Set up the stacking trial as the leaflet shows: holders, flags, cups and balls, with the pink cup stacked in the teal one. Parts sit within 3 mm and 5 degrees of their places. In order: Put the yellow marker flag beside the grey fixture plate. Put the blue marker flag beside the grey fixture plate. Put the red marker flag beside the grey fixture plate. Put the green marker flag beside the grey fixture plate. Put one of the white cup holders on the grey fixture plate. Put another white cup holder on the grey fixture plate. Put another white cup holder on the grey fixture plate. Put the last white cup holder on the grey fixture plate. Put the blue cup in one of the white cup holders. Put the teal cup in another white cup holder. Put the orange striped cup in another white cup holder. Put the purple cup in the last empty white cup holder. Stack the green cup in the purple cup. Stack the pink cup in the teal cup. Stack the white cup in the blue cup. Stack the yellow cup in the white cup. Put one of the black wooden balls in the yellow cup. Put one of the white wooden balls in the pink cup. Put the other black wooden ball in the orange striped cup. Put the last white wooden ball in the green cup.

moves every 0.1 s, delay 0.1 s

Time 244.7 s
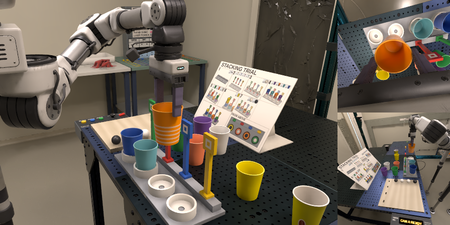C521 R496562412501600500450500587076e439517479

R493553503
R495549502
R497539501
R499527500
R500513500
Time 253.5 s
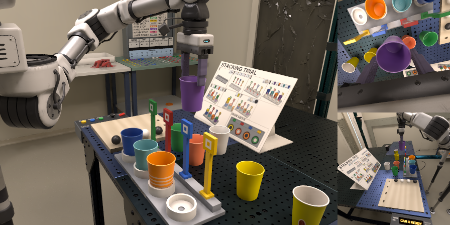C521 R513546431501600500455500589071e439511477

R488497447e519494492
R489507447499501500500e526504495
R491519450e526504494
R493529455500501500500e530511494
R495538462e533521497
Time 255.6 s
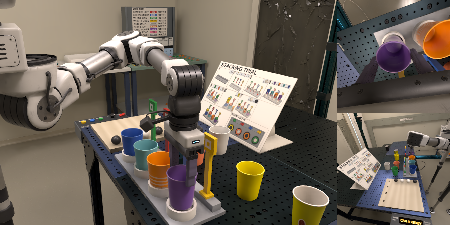C521 R506594391500600500457500590071e467528472

R500508500
R500505500
hold
hold
hold
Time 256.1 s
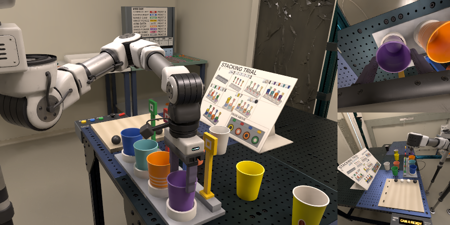C521 R506598391500600500457500590071e467530472

R500500500500500500515
hold
hold
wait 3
R500495500
R500486501
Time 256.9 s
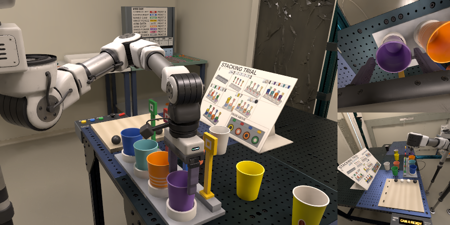C521 R506598391500600500457500590086e467530472

R497478509
R493474522
R490475535
R489478544
R495482547
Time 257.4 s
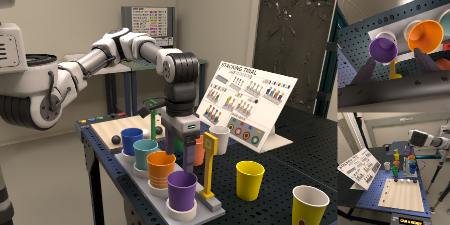C521 R503586403501600500457500590086e451526479

R505487547
R520494542500500501504
R534501535
R537507533501500500500
R530510538
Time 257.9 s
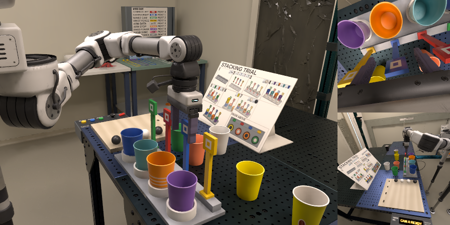C521 R510581423500600499457501590086e443530483

R518511545
R505511550
R496511551
R490511551
R488510551
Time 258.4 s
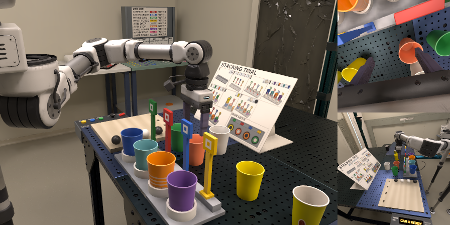C521 R517587451500600500458500591090e433537487

R487510551500501500500
R487510550
R487511548
R488511540
R491510529
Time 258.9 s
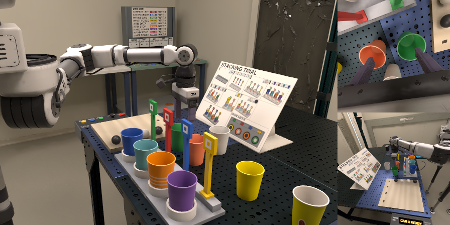C521 R511592475500600499458501591090e422541488

R495507517
R498503507
hold
hold
hold
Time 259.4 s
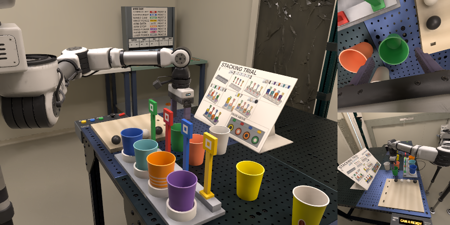C521 R509595484500600500458500591090e419542488

R500508499
R500517499
R500519500
R500516500
R500509500
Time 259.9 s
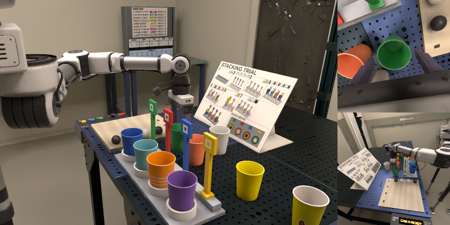C521 R509602484500600500458500591090e419545489

hold
hold
R500500500500500500479
hold
hold
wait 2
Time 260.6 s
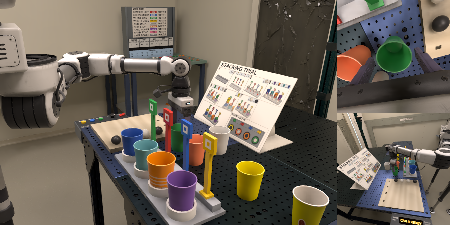C521 R509603483500600500458500591082e419546489

hold
hold
hold
R500489500
R500477499
R501463496
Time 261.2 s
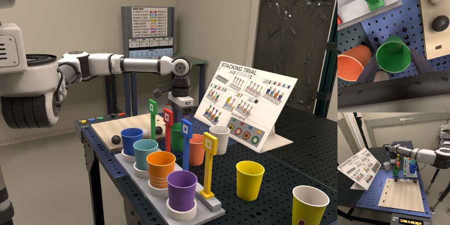C521 R509602483500600500458500591071e419545489

R501453493
R502448487500499500500
R503449481
R504452475500499500500
R505456469
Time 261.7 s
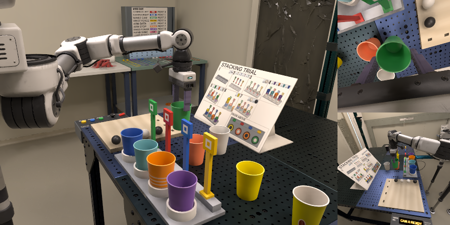C521 R509577478501600500457500590071e421533487

R506461463500499500500
R507465458
R507469455499498501500
R506472453e519476489
R504474452500499500500
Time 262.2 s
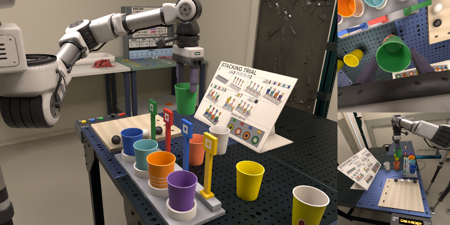C521 R512556457500600500455500590071e429520483

R502476451500499500500
R497481449
R492487448499499500500
R490494447499498500500e519496493
R491501446e524499493
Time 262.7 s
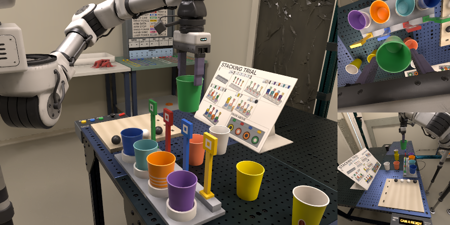C521 R512545430500600500454500589071e437509476

R493510447500499500500e529504493
R494517449500499500500e533508493
R495526454499499500500e532510493
R496534459e535518494
R497542468e531522496
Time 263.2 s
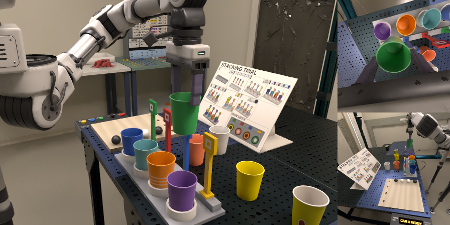C521 R507552402500600500451500587071e453511472

R498544477e522518496
R499537488
R499526495
R500514499
R500504500500500500500
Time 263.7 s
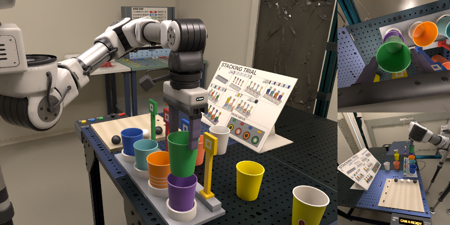C521 R506572391500600500451500587071e463520471

hold
hold
R500509500
R500519500
R500530500
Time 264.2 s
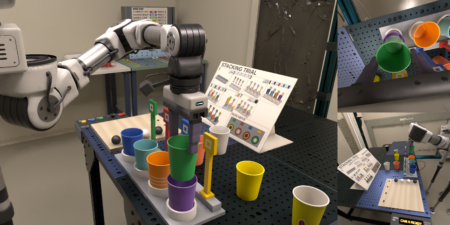C521 R506576391500600500451500587071e464522471

R500535500
R499532500
R500524500
R500516500
R500512500
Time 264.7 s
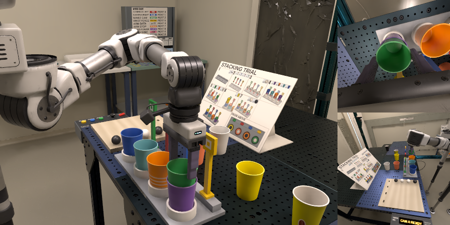C521 R506591391500600500451500587071e466528472

R500509500
R500507500
R500504500
hold
hold
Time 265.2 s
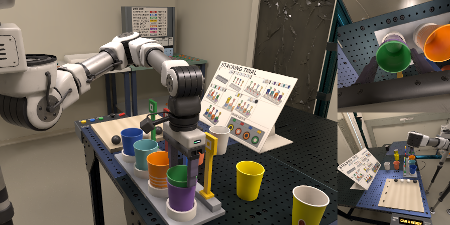C521 R506594391500600500451500587071e467529472

hold
R500501500500500500515
hold
hold
hold
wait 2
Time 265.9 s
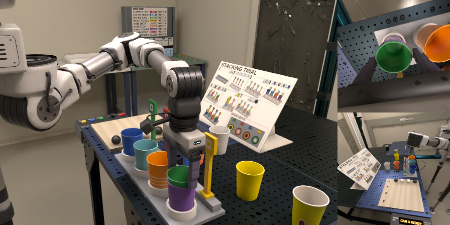C521 R506595391500600500451500587086e467529472

R500499500
R500492501
R499484504
R495482516
R492485529500501500500
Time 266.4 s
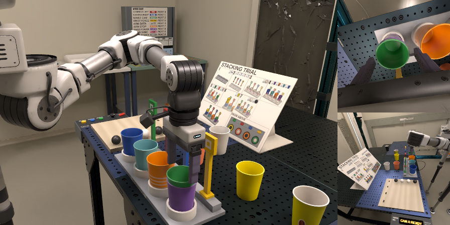C521 R506590393500600500451500587086e466528473

R491487541500503500500
R492489547500505500504
R500492548500506500500
R512495545500506500500
R527499538501506500500
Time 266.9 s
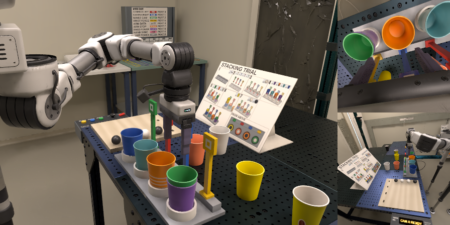C521 R505584418501600499459501591090e442531484

R537503532501506501500
R536507533501506500500
R529509538501506500500
R518511545501505500500
R509513548500505499500
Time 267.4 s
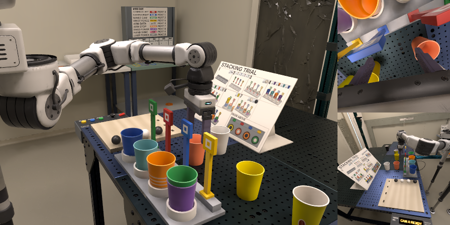C521 R520587436500600500468500595090e445535484

R502515547500505499500
R500514543501504499500
R499513532
R499512521
R499507510
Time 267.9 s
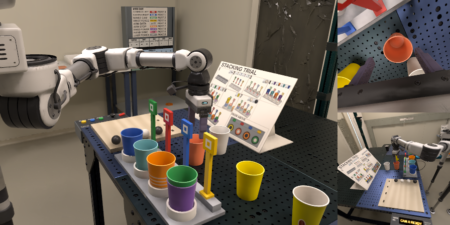C521 R521595458501600500475500597090e436542487

hold
hold
hold
R500509500
R500517500
R500519500
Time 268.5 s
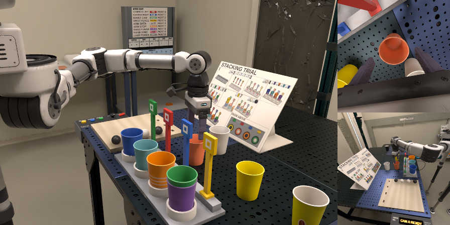C521 R521598459501600500474500597090e435544487

R500516500
R500510499
hold
R500500500
R500500500500500500478
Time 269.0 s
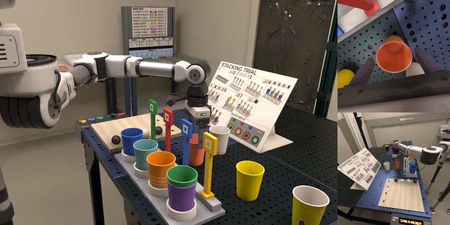C521 R521603459501600500474500597090e435546487

hold
R500500500
hold
hold
hold
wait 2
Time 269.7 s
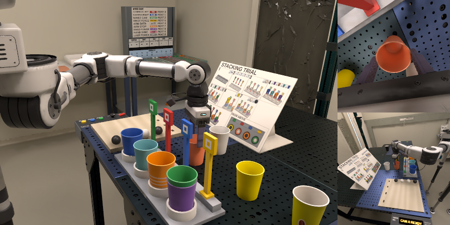C521 R521603459501600500474500597071e435546487

R500490500
R500478500
R499464500
R498455500
R498449499
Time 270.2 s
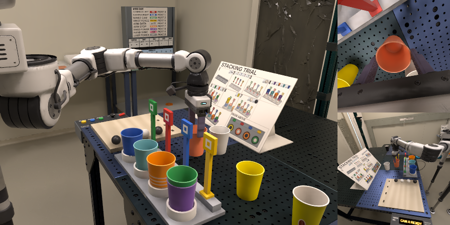C521 R521592459501600500474500597071e435542487

R496448497500499501500
R494448496500498501500
R491449495
R487450492500498500500
R482452489
